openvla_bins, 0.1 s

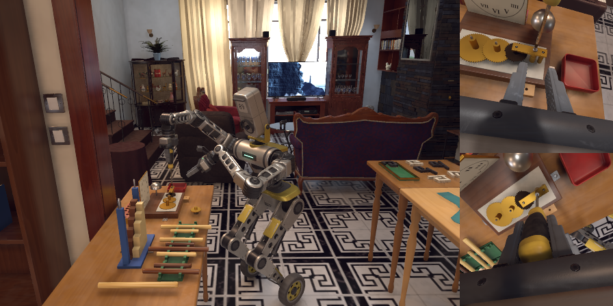R -311 31 1749, 1 96 28, 35 -26 90, 29. L -213 109 1770, -81 56 19, 2 -30 95, 25. Base. Camera 1553, -2 -96 -29

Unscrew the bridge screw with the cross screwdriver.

128 128 128 129 171 141 44 128 128 128 128 128 128 59 128 128 128
